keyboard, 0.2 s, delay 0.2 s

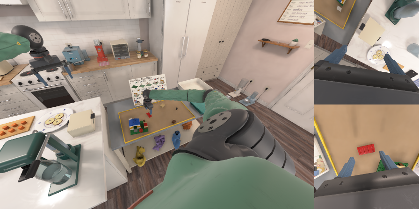R -81 768 719, 0 100 0, 57 0 -82, 74. L -562 313 533, 0 100 0, -71 0 -70, 110. Camera 846, 0 69 73, 100 0 0

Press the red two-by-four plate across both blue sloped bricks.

R> f1 z3
